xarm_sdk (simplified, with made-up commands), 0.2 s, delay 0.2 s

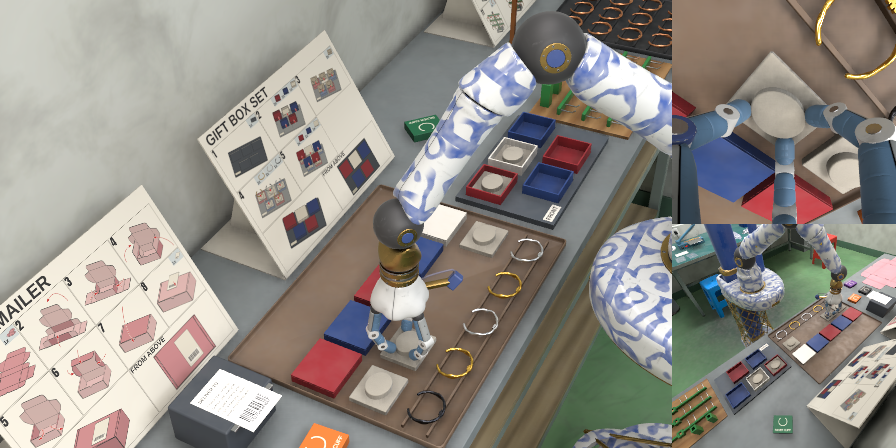R 469 262 29, 1 0 -100, -23 97 0, 40, tips 0 -40 146, 25 14 146, -13 8 147. Base. Camera -44 1222 1172, 42 -65 -63, -86 -50 -6
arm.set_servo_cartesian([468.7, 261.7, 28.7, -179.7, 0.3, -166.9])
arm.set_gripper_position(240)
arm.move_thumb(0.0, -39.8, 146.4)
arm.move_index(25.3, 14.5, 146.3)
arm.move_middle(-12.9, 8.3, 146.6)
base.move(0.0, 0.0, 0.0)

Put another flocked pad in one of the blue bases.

arm.set_servo_cartesian([468.5, 260.8, 34.7, -179.6, 0.3, -166.9])
arm.set_gripper_position(134)
arm.move_thumb(0.0, -31.3, 144.5)
arm.move_index(15.6, 9.3, 142.5)
arm.move_middle(-3.0, 1.9, 141.1)
base.move(0.0, -0.2, 0.0)
